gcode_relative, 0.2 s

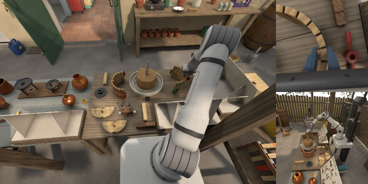R 653 -301 131, 30 -6 -95, -17 -99 1, 19. Base. Head -5 53. Camera -1 143 819, 60 -5 -80, -8 -100 0

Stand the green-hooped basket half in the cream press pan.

G91 G1 X-0.2 Y1.0 Z27.0 A0.3 B-0.3 C7.6 S0.1
